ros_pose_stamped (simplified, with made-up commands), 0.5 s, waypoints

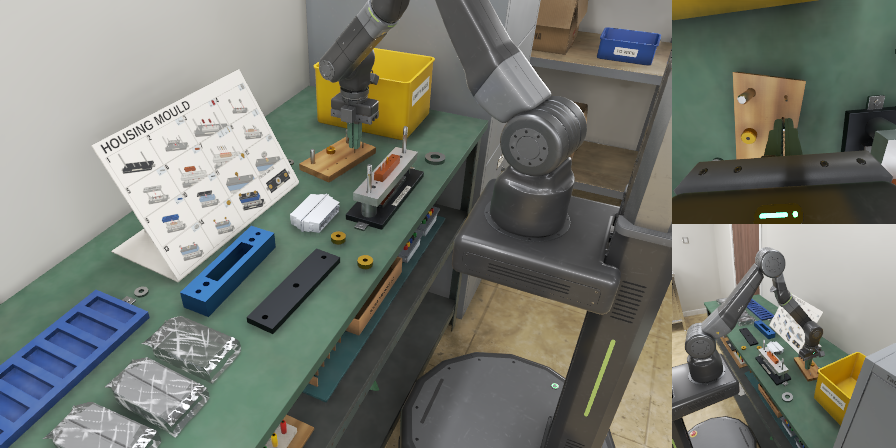R 536 -181 48, 0 0 -100, -100 1 0, 2. Base. Camera -60 1014 761, 39 -71 -59, -88 -47 -2
pose: {position: {x: 0.5355, y: -0.1815, z: 0.0481}, orientation: {x: -0.703, y: 0.711, z: 0.000, w: 0.001}}
gripper: {position: 0.0024}
base: {forward: 0.0000, left: 0.0000, turn_left: 0.000}

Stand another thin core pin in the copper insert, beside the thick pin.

pose: {position: {x: 0.4339, y: -0.1054, z: 0.1242}, orientation: {x: -0.703, y: 0.711, z: 0.001, w: 0.001}}
gripper: {position: 0.0000}
